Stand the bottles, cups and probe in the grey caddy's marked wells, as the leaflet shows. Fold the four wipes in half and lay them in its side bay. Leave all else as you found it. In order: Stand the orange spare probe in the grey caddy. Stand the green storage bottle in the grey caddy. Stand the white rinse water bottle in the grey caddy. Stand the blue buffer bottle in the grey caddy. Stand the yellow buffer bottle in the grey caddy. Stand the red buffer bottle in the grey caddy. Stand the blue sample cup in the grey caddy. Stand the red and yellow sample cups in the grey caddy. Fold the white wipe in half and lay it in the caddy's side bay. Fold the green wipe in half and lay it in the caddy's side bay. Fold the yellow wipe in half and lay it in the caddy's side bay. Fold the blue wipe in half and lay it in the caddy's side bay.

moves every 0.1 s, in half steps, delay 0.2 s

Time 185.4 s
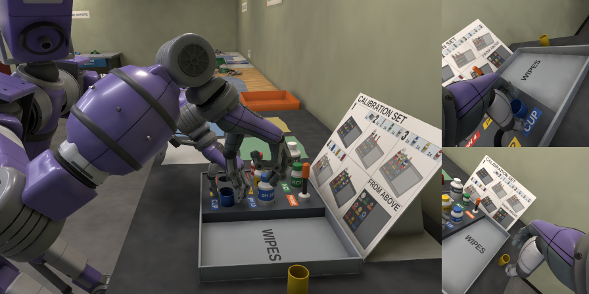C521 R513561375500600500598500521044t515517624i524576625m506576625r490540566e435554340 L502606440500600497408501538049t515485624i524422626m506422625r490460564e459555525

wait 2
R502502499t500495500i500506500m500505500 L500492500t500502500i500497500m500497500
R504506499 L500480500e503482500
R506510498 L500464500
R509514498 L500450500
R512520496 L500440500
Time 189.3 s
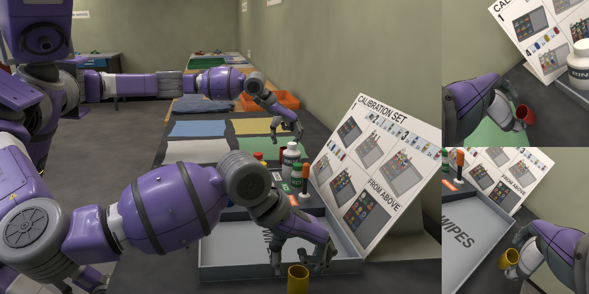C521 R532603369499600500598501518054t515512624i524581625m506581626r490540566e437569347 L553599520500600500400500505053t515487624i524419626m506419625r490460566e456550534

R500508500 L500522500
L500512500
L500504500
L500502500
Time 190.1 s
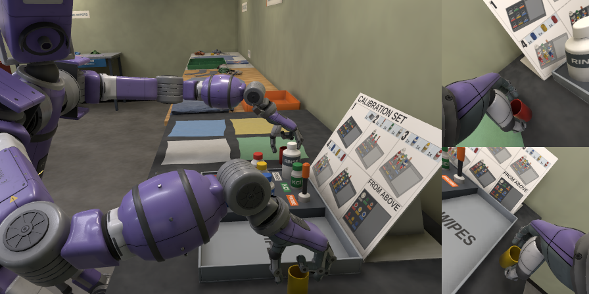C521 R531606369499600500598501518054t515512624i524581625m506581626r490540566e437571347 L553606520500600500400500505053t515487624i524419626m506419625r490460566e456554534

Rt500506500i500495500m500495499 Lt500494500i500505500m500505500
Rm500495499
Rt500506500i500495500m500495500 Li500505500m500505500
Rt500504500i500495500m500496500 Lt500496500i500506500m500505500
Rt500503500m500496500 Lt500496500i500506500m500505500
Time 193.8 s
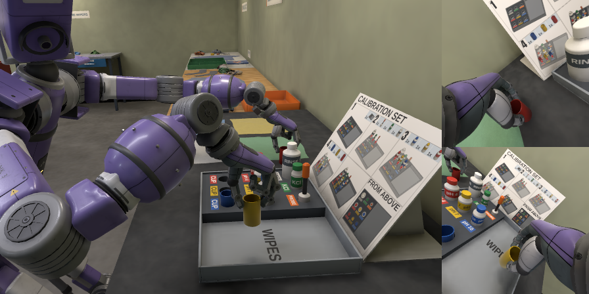C521 R512586401500600500597500526029t515524624i524568625m506568625r490543556e439567347 L553606520500600500400500505029t515476624i524433625m506432625r490458556e456553533

R468500601500492500500e539508543
R474500603501492502500
R481500606501490502500
R490498607500490500500
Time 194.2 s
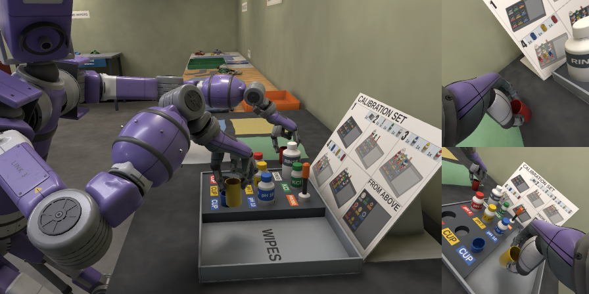C521 R504586421500600500595500531029t515524624i524568625m506568625r490543556e444570354 L553606520500600500400500505029t515476624i524433625m506432625r490458556e456554533

R494500604500492500500
R494500604500492500500
R493502592500492500500t500513497
R495504574502492499500
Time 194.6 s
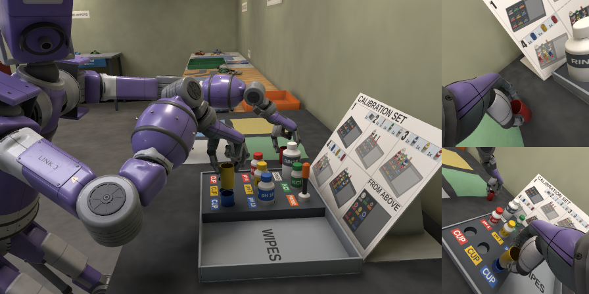C521 R502586443500600500593500537029t515524624i524568625m506568625r490543556e454571369 L553606520500600500400500505029t515476624i524433625m506432625r490458556e456554534

R496512552502494499500
R499522533
R500532517
R500536507
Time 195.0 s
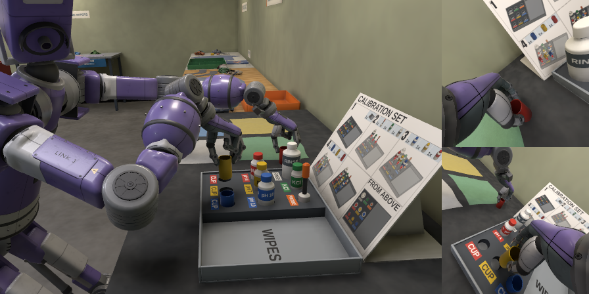C521 R501587457500600500591500541029t515524624i524568625m506568625r490543556e459572381 L553606520500600500400500505029t515476624i524433625m506432625r490458556e456554534

R500534503e492512493
R500526500
R499516498
R499510498
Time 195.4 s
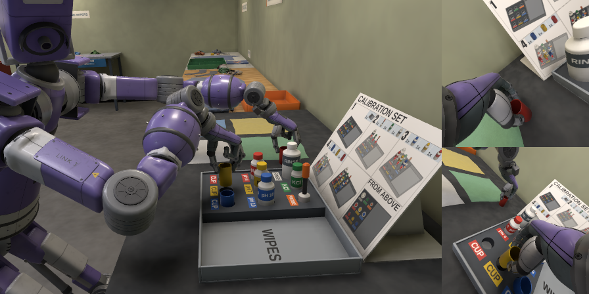C521 R501594458500600500591500541029t515524624i524568625m506568625r490543556e458575382 L553606520500600500400500505029t515476624i524433625m506432625r490458556e456554534

hold
hold
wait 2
R502504499498500501500
R503508500
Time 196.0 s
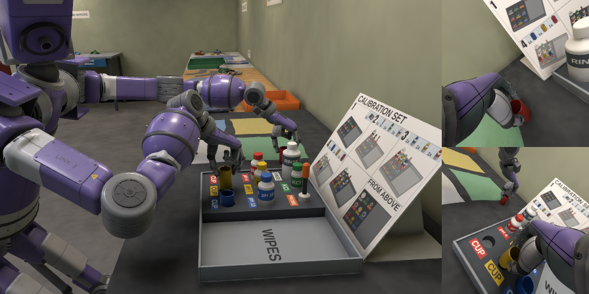C521 R501596458500600500591500541029t515524624i524568625m506568625r490543556e457576381 L553606520500600500400500505029t515476624i524433625m506432625r490458556e456554534

R503512500497500502500
R501512502
R500510500 Lt503487497r500499500
R500510500
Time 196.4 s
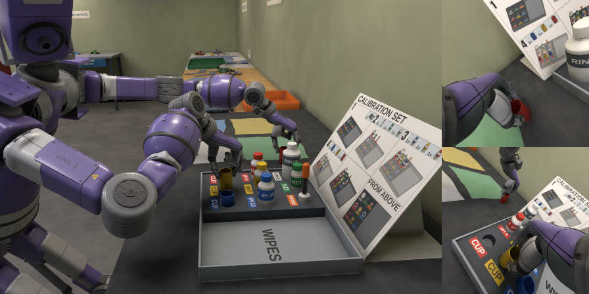C521 R501598458499600499591502541029t515524624i524568625m506568625r490543556e457576382 L553606520500600500400500505029t515476624i524433625m506432625r490458556e456554534

R500512500
R500514500
R500516500
R500520500
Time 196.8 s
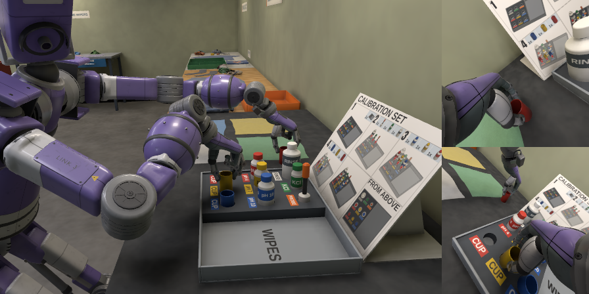C521 R501600458499600498591502541029t515524624i524568625m506568625r490543556e457577382 L553606520500600500400500505029t517476624i524433625m506432625r490457556e456554534

R500520500
R500518500
R500514500
Lt500487497
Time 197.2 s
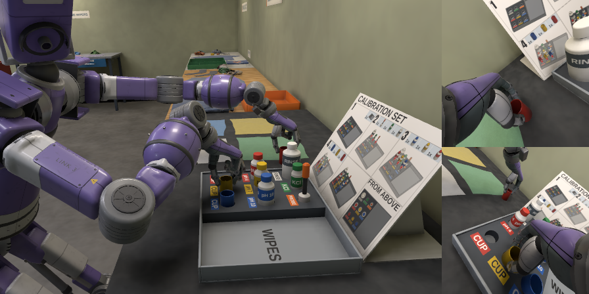C521 R501604458499600498591502541029t515524624i524568625m506568625r490543556e455579381 L553606520500600500400500505029t517476624i524433625m506432625r490457556e456554534

R500504500
hold
R500504500
hold
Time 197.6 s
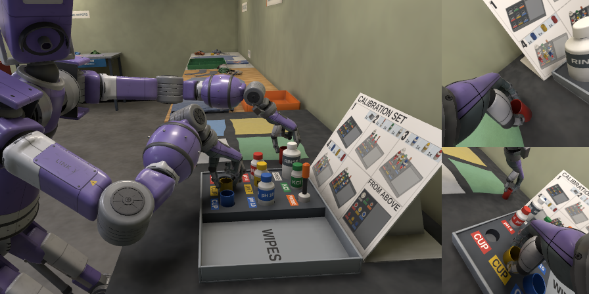C521 R501605458499600498591501541029t515524624i524568625m506568625r490543556e455580381 L553606520500600500400500505029t516476624i524433625m506432625r490457556e456554534

hold
Rt500509498i500496499m500495499
Rt500503500i500499500m500498500
Rt500499500i500501500m500501500
Rt500499500i500501500m500501500
Rt500498500i500502500m500502500
Rt500498500i500503500m500502500
Rt500495500i500506500m500506500r500499501
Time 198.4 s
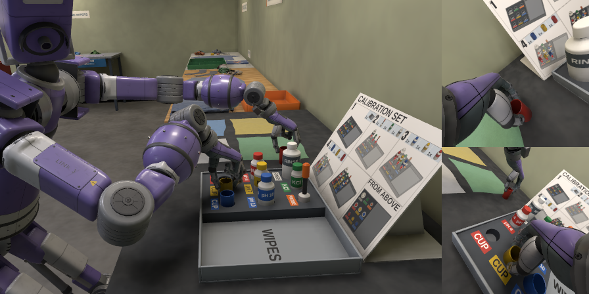C521 R501606458499600498591502541032t514522624i524569625m506570625r490543556e455580381 L553606520500600500400500505029t516476624i524433625m506432625r490457556e456554534

Rt500493500i500507500m500508500r500499505
Rt501494500i500506500r500499505
Rt501497500r500499505
Rr500499505
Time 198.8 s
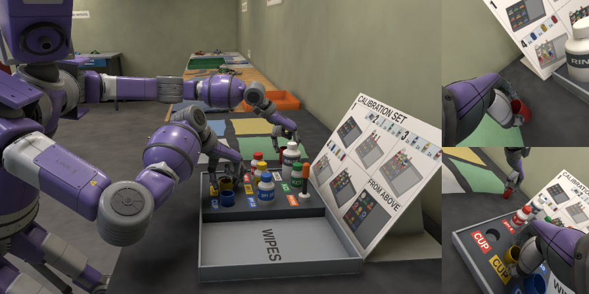C521 R501606458499600498591502541045t514517624i524576625m506577625r490542559e455580381 L553606520500600500400500505029t516476624i524433625m506432625r490457556e456554534

Rr500499504
Rr500499503
hold
hold
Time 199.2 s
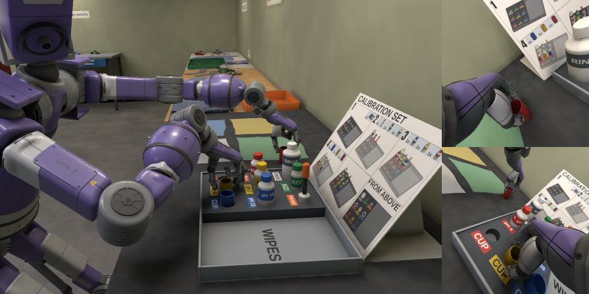C521 R501606458499600498591502541048t515515624i524578625m506579625r490540565e455580381 L553606520500600500400500505029t516476624i524433625m506432625r490457556e456554534

R500494500 L500492500
R500486500 L500482500
R500474500 L500470500
R500466500 L500464500
R499458498 L500460500e499474506
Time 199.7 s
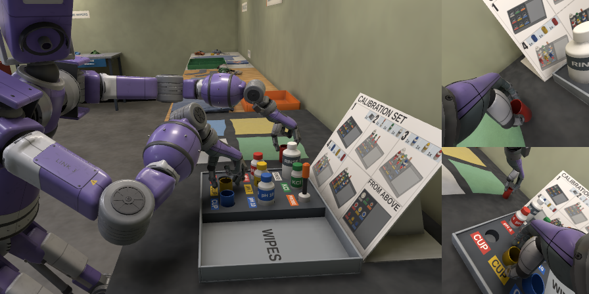C521 R501604458499600498591502541048t515515624i524578625m506579625r490540566e455580381 L553604520500600500400500505029t516476624i524433625m506432625r490457556e456553534

R498452497 L499458498
R494454489500496500500 L494458499
R489460481500492500500 L488462497
R479468468500484500500 L477468492
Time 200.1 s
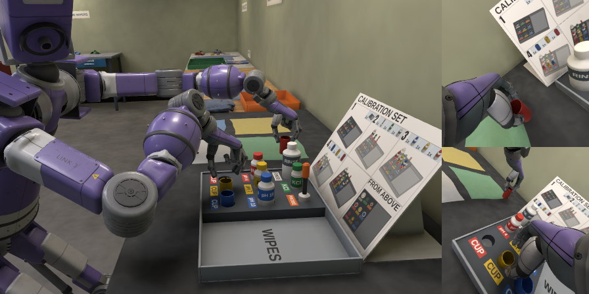C521 R501595458499600499591501541048t515515624i524578625m506579625r490540566e457576382 L553596520500600500400500505029t516476624i524433625m506432625r490457556e456548535

R472474459500478500500e485486446 L464474489500502500500
R469478451503474500500 L448486484500506500500
R468478447503472500500 L435494479498508501500
R467478445501472502500 L426500477500508503500
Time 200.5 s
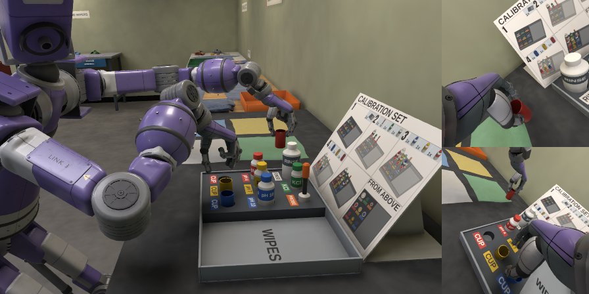C521 R496589451500600499585501552048t515515624i524578625m506579625r490540566e456573376 L548589518501600500400501506029t516476624i524433625m506432625r490457556e453546541

R467478442500472500500 L426500477500506503500
R472480441500474500500 L425500473500508500500
R477482445501474502500 L426500467498508501500e463498537
R482484449501474502500 L430502462498508501500e471494529
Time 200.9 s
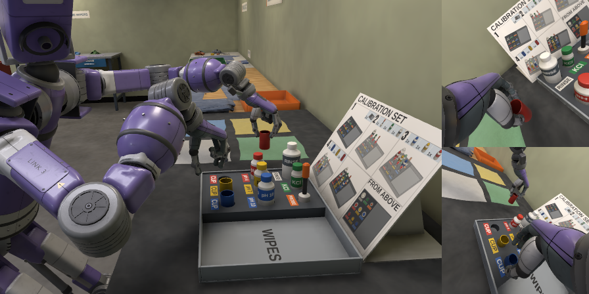C521 R491585441500600500575500566048t515515624i524578625m506579625r490540566e450571362 L535589514500600500401500511029t516476624i524433625m506432625r490457556e444546552

R486484453500474500500 L435502456500508503500
R488486454500472500500 L440502450500512503500
R493484453500472500500 L444498444498514501500
R493486450500472503500 L449500438498516501500
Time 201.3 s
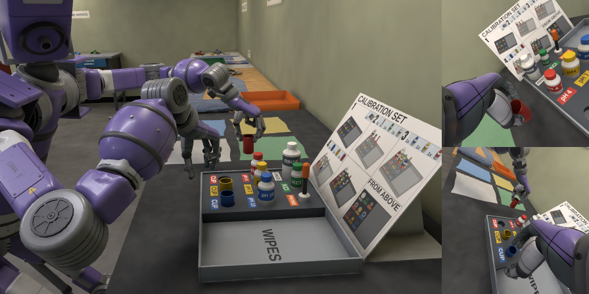C521 R486581429501600500560499580048t515515624i524578625m506579625r490540566e443569352 L519589505500600500401500517029t516476624i524433625m506432625r490457556e438546558

R492486449500472503500 L456500433501514502500
R494484448500472500500 L463500433501514502500
R494484445500472500500 L463502430500514500500e518494484
R494484448500472500500 L464502435498514501500e520494480
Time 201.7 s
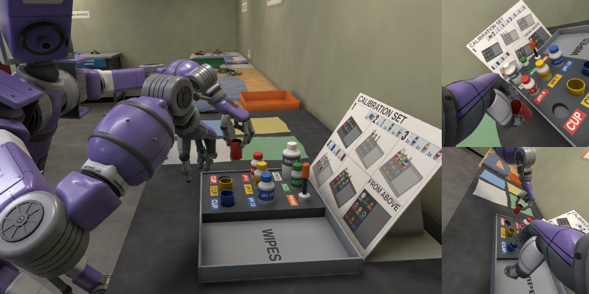C521 R485578419500600500542500591048t515515624i524578625m506579625r490540566e438566346 L509589492500600500404500527029t516476624i524433625m506432625r490457556e438546558

R492484449498472501500 L468500439498514501500
R494486448498472501500 L477506455498510501500
R495486449500474500500 L485514469500508500500
R494488455500476500500 L489522481
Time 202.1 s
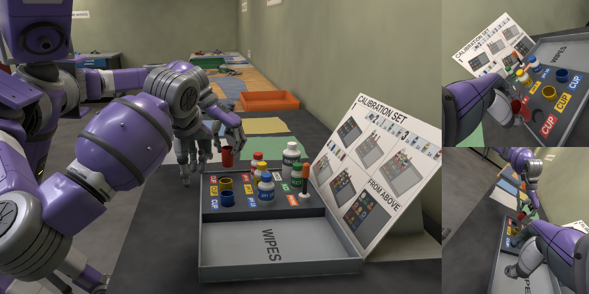C521 R483574408500600500523500597048t515515624i524578625m506579625r490540566e434564342 L503589479500600500407500536029t516476624i524433625m506432625r490457556e442546554

R495490464498480501500 L493526488
R497492475498486501500 L496524495
R499494486 L500518500
R500498493500498500500 L500510500
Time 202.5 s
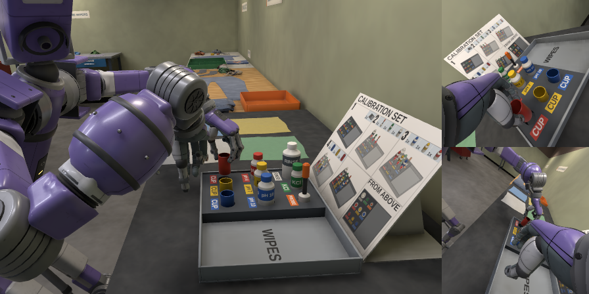C521 R482572400500600500507500600048t515515624i524578625m506579625r490540566e432562340 L501594475500600500408500538029t516476624i524433625m506432625r490457556e443548553

L500506500
R499500498
hold
hold
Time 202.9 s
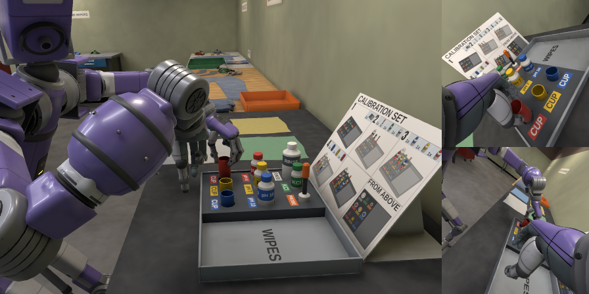C521 R482571398500600501505499600048t515515624i524578625m506579625r490540566e432561340 L501596475500600500408500538029t516476624i524433625m506432625r490457556e443550552

R500500500500498500500 L500500500
hold
hold
L500504503
L500508503
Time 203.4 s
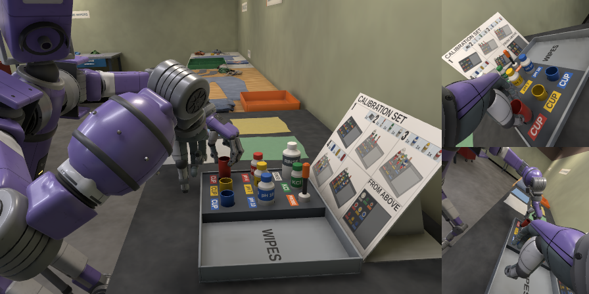C521 R482571398500600501505500600048t515515624i524578625m506579625r490540566e432561340 L501596476500600500408500538029t516476624i524433625m506432625r490457556e443550552

L500512503499500498500
L498512501
L498512501
L500510500t500487497m500505499
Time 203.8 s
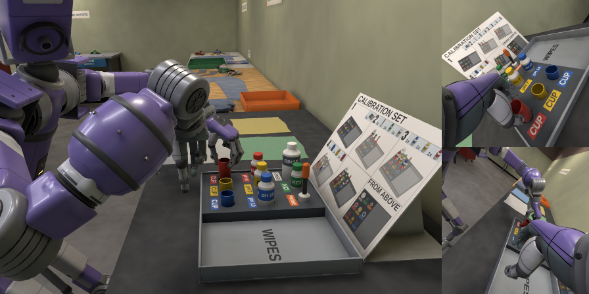C521 R482571398500600500505500600048t515515624i524578625m506579625r490540566e432561340 L501598476501600499408501538029t516476624i524433625m506432625r490457556e443550553

L500512500
L500512500
L500516500
L500518500
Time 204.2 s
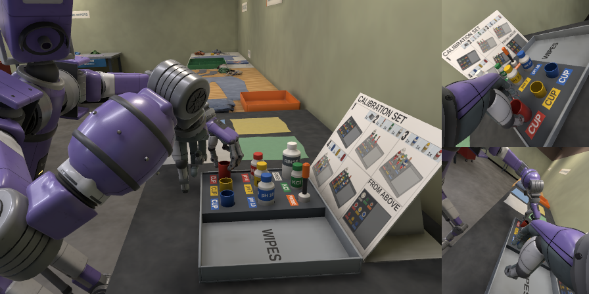C521 R482571398500600500505500600048t515515624i524578625m506579625r490540566e432561340 L500600476501600499408501538029t515476624i524433625m507431625r490457556e442552553

L500520500
L500518500
L500514500
L500508500
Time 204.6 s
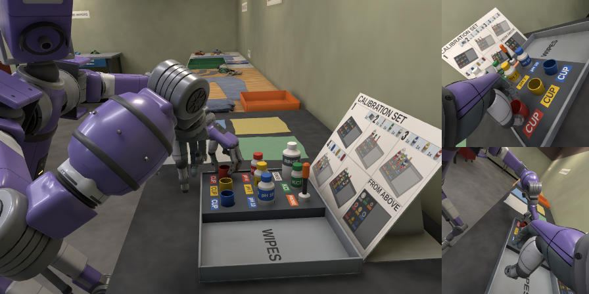C521 R482571398500600500505500600048t515515624i524578625m506579625r490540566e432561340 L501604476501600499408501538029t514476624i524433625m507431625r490457556e442554553

L500504500
L500502500
hold
L500502500
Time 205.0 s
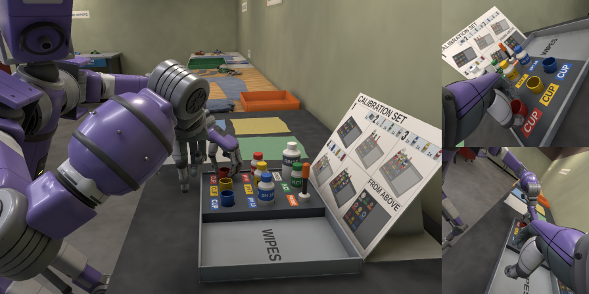C521 R482571398500600500505500600048t515515624i524578625m506579625r490540566e432561340 L501605476501600499408501538029t514476624i524433625m507431625r490457556e442555553

Lt503487497m499506498
hold
hold
Lt501494499i499504499m500503499
Lt499500500i500501500m501500500
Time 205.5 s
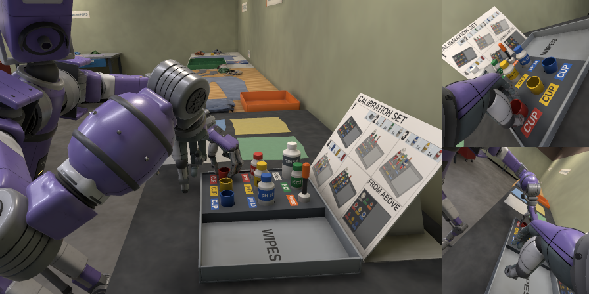C521 R482571398500600500505500600048t515515624i524578625m506579625r490540566e432561340 L500605476501600499408501538029t515476624i524433625m506432625r490457556e442555553

Lt499501500i500499500m501499500
Lt499501500i500498500m500498500
Lt500502500i500497500m500497500
Lt500502500i500497500m500497500
Lt500508500i500491500m500492500r500501504
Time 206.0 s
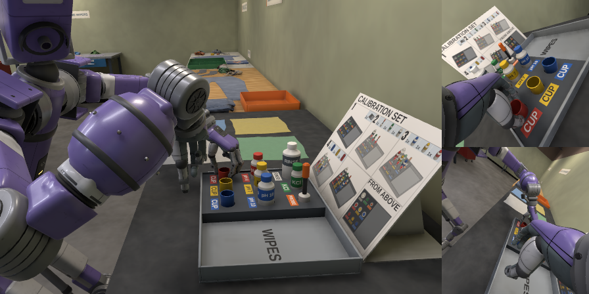C521 R482571398500600500505500600048t515515624i524578625m506579625r490540566e432561340 L500605476501600499408501538032t515478624i524431626m506430625r490457556e442555553

Lt500506500r500502506
Lr500503507
Lr500501505
Lr500500504
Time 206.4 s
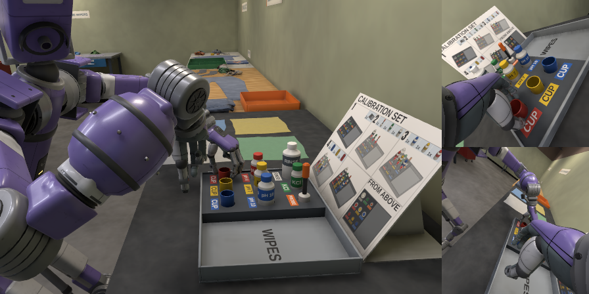C521 R482571398500600500505500600048t515515624i524578625m506579625r490540566e432561340 L500605476501600499408501538043t514483624i524425626m506425625r490458558e442555553

hold
Lr500500502
hold
hold
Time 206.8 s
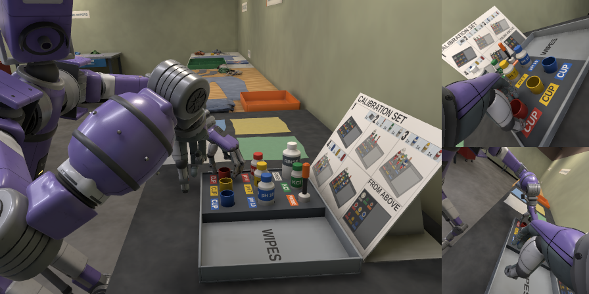C521 R482571398500600500505500600048t515515624i524578625m506579625r490540566e432561340 L501605476501600499408501538049t514485624i524421626m506422625r490459565e442555553

R498500507 L500494500
R496502518500498500500 L500486500
R492502533500496500500 L500472500e503480500
R490502547500492500500 L500460500
R486502565500490500500 L501450502
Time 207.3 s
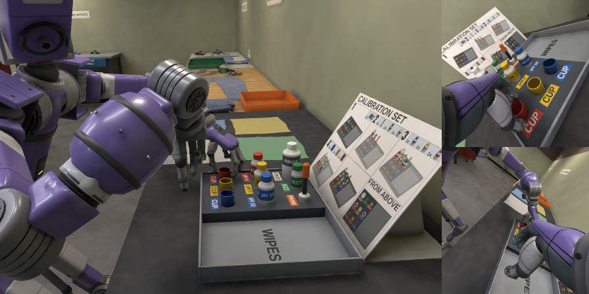C521 R481572400500600500504500600048t515515624i524578625m506579625r490540566e433562340 L500604476501600499408501538049t514485624i524421626m506422625r490460566e442554553

R481504579500488500500 L500448503
R479504585500488500500 L497450510
R480504587500488500500 L496454515500504500500
R480504587500488500500e543506545 L497466517500514500500
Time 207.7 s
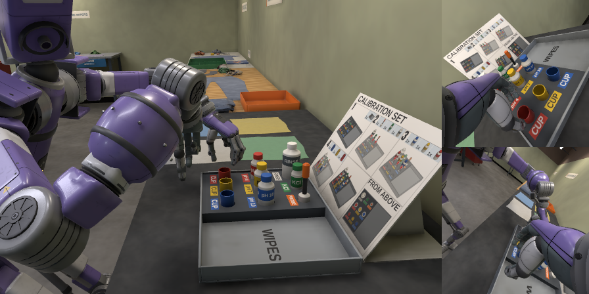C521 R479572412500600500498500600048t515515624i524578625m506579625r490540566e439564346 L501595476501600499408501538049t514485624i524421626m506422625r490460566e442549553

R480504587500486500500 L499476518500524500500
R480504587500486500500 L497480520500528500500
R480504587500488500500 L495482524500528500500
R478504588502488499500 L495482526500530500500
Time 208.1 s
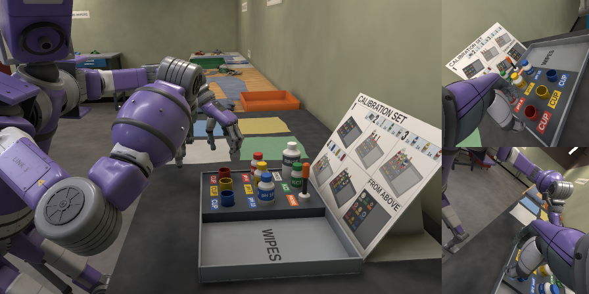C521 R474573432500600499487501599048t515515624i524578625m506579625r490540566e448565355 L500587480501600499413501549049t514485624i524421626m506422625r490460566e440546556

R479504585502488499500 L495482531500530500500e479486518
R479504585500486500500 L495482531501530502500
R480504587500488500500 L494482529501530502500
R480504587501488502500 L494482529500530500500
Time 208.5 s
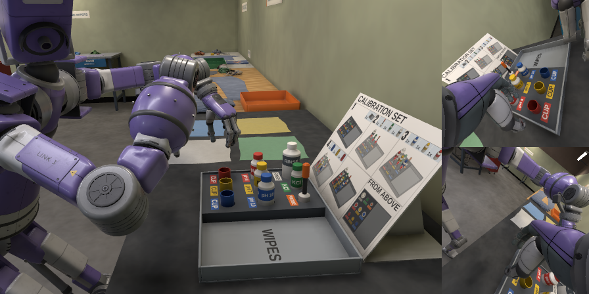C521 R469574450500600499478501598048t515515624i524578625m506579625r490540566e456567369 L499583486501600499425501566049t514485624i524421626m506422625r490460566e435544560

R480504587503488500500 L494482529500530500500
R480504584502488499500 L494482529500528500500
R479504583502488499500 L495482531501530502500
R482504570500490500500 L494484529501528502500
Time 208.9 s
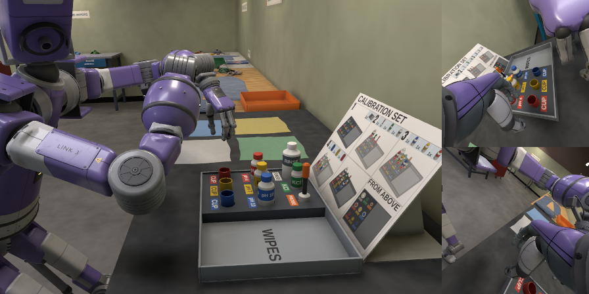C521 R466575466499600499471500596048t515515624i524578625m506579625r490540566e462566384 L497580491500600499438501579049t514485624i524421626m506422625r490460566e432543563

R487502557500490500500 L495484526500526500500
R492502536 L497488520500520500500
R495500521 L498494511501512502500
R497502510 L499498506501506502500
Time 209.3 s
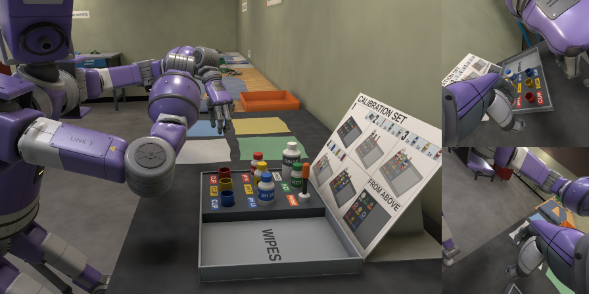C521 R462575482500600499463501593048t515515624i524578625m506579625r490540566e465565398 L496576497500600499457501590049t514485624i524421626m506422625r490460566e431543564

R499500506502498499500
R499500506 L500498503500502500500
hold
hold
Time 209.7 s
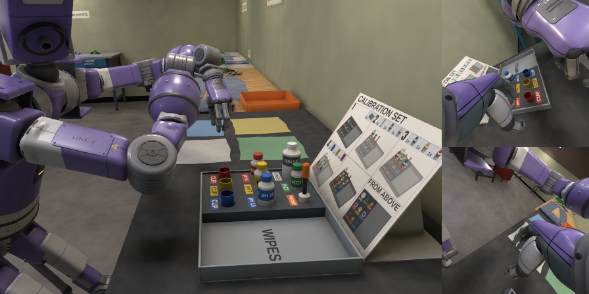C521 R461576484500600500462500592048t515515624i524578625m506579625r490540566e465565400 L496575498500600500461500592049t514485624i524421626m506422625r490460566e431543563

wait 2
Lt500503501i500496501m500498501r500501501
Lt500511501i499487501m500491501r500502513
Lt501520500i498480500m499482501r498492537
Lt501522498i497481498m498477499r497455553
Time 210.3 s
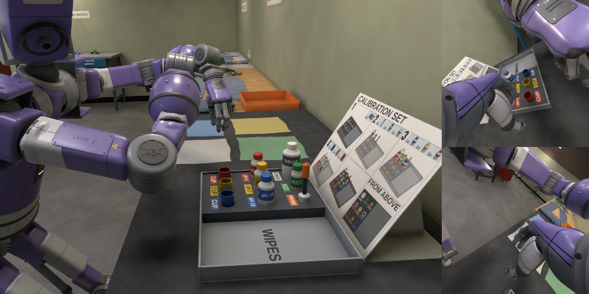C521 R461576484500600500462500592048t515515624i524578625m506579625r490540566e465565401 L496575499500600500461500592053t514487625i524419626m506420626r490460567e431543563

Lt501516498i498487498m498481499r496439541
Li499492498r498449517
Lt500503499r501473501
Lr501487498
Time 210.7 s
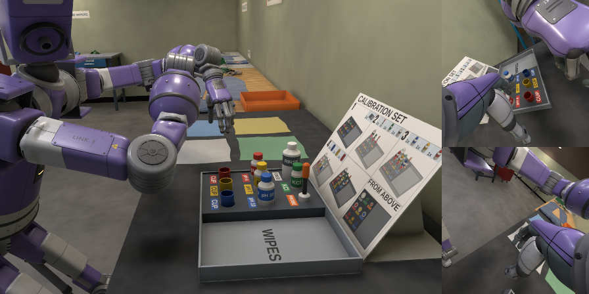C521 R461576484500600500462500592048t515515624i524578625m506579625r490540566e465565401 L496575499500600500461500592096t515510623i521396625m504396626r486413624e431543563

hold
Rt500497500i500505501m500502500r500500501
Rt500489501i499513502m500509501r500498513
Rt500480500i498518501m499518501r499510539
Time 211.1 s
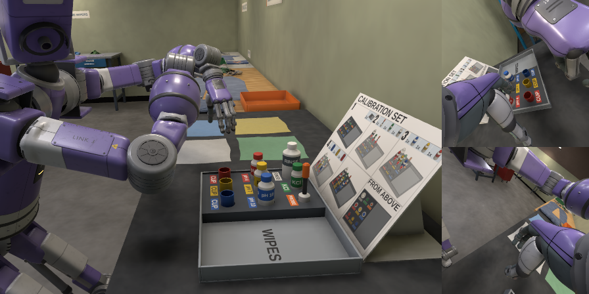C521 R461576484500600500462500592049t515515624i524578625m506579625r490540566e465565401 L496575499500600500461500592096t515512623i521395625m504394625r487394622e431543563

Rt500477499i497521498m498523500r498547554
Rt500483498i498515497m498519499r498565540
Rr499548517
Rr500523500
